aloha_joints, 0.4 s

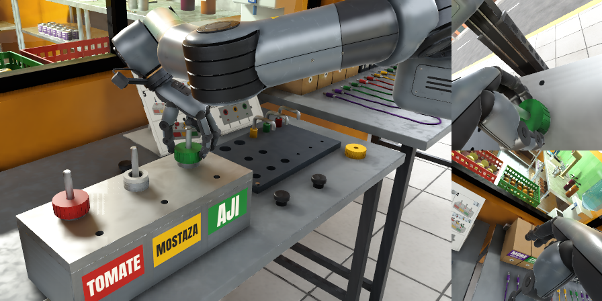R joints 12 79 31 132 74 -113 57, 432 -396 465, -1 0 -100, 90 -43 -1, 96, tips 17 -13 122, 29 106 123, 6 107 125, -18 107 121. L joints 50 67 -51 99 114 -105 -114, 462 274 157, -1 -1 -100, 92 38 -2, 50, tips 17 -12 124, 26 -78 125, 6 -79 125, -14 -43 56. Torso joints 690. Base. Camera -67 907 543, 51 -74 -43, -82 -58 3
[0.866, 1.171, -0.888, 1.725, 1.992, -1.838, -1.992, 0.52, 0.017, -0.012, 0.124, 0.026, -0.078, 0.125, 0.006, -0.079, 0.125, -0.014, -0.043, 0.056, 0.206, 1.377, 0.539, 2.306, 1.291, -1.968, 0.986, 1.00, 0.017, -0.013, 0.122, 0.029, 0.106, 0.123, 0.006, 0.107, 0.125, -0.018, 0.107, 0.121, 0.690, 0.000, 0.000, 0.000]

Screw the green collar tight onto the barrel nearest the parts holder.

[0.822, 1.251, -0.866, 1.747, 2.069, -1.671, -1.802, 0.59, 0.017, -0.008, 0.124, 0.027, -0.084, 0.125, 0.006, -0.085, 0.125, -0.014, -0.042, 0.057, 0.204, 1.375, 0.540, 2.310, 1.289, -1.969, 0.988, 1.00, 0.017, -0.013, 0.122, 0.029, 0.106, 0.124, 0.006, 0.107, 0.125, -0.018, 0.107, 0.121, 0.691, 0.000, 0.000, 0.000]
